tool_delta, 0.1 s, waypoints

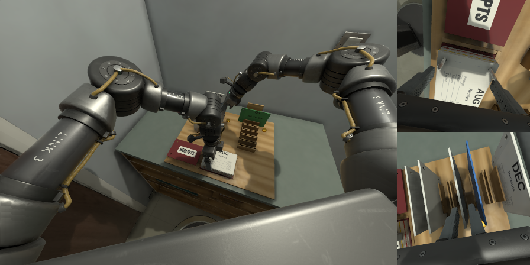R 123 486 560, -41 90 15, 34 0 94, 20. L 66 551 301, 12 99 -4, 34 0 94, 110. Base. Camera 612, 0 78 63, 100 0 0

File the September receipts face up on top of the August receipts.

R500500500500500500480 L501501499499499500500 B500500500
